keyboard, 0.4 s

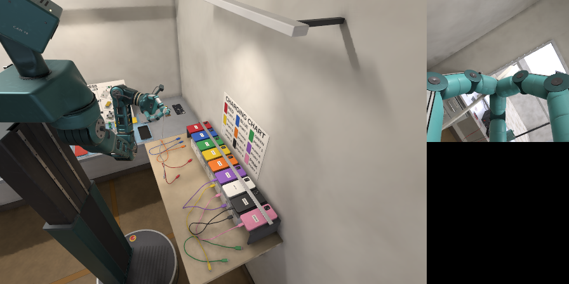R -181 476 701, 71 -9 -70, -64 -50 -59, 0, tips 0 -9 138, 5 3 135, -8 5 138. Base. Camera 1016, 2 67 75, 100 -3 0

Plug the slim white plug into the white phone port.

> d34 f50 s11 i4 q3 j4 z4 thumb 0 4 -4 index -4 -2 -5 middle 4 -2 -6
